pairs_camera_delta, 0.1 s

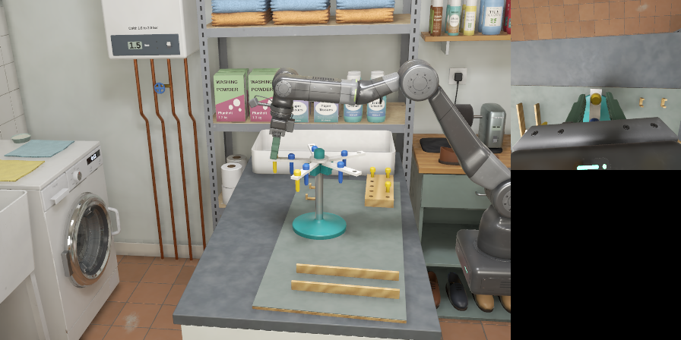R 59 -52 1724, -14 92 36, 11 -35 93, 37. Base. Camera 819, -4 -93 -36

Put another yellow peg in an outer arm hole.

position x=+2 y=-23 z=-8 | base forward=+0 left=+0 turn_left=+0.0
